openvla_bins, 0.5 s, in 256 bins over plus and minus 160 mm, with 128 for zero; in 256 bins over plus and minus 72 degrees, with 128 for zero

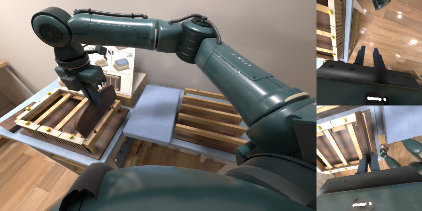R -206 -16 407, 0 68 73, 96 21 -19, 10. L -391 126 236, 0 68 73, -24 71 -66, 24. Base. Head -24 47. Camera 466, 0 -68 -73

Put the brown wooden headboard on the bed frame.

129 134 134 128 127 129 0 128 128 128 128 128 128 56 128 128 128 128 128
